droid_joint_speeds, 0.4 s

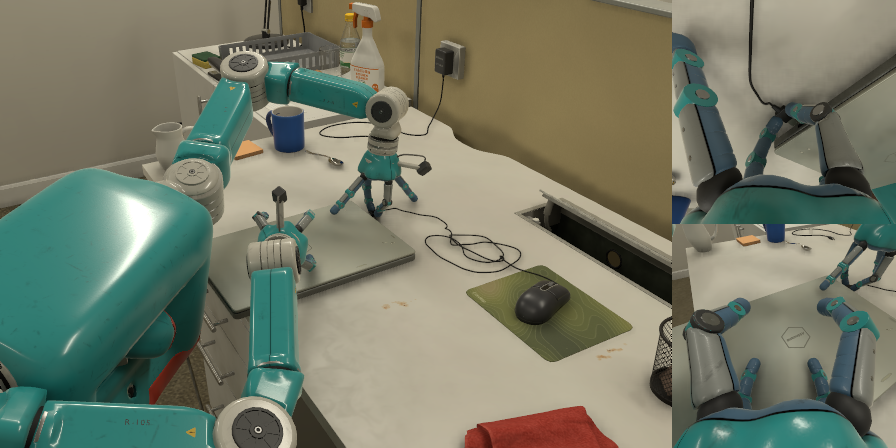R joints 91 -3 -62 95 67 -37 141, 236 316 64, -26 90 -35, 75 -4 -66, 93, tips 0 -53 123, 53 0 123, 0 53 123, -53 0 123. L joints 91 121 -84 108 -67 87 -39, 337 550 13, -9 -8 -99, 71 -70 -1, 10, tips 0 11 123, 95 0 110, 0 -12 123, -95 0 109. Torso joints 173. Camera 630 -652 674, -26 83 -49, 96 29 -2

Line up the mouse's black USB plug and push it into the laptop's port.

[0.00, 0.00, 0.00, 0.00, 0.00, 0.00, 0.00, 0.06, 0.000, 0.000, 0.000, 0.000, 0.000, 0.000, 0.000, -0.003, 0.002, 0.000, 0.000, 0.000, 0.00, 0.00, 0.00, 0.00, 0.00, 0.00, 0.00, 1.00, 0.000, -0.017, -0.016, -0.015, 0.000, 0.013, 0.000, 0.019, -0.027, 0.018, 0.000, 0.013, 0.000]
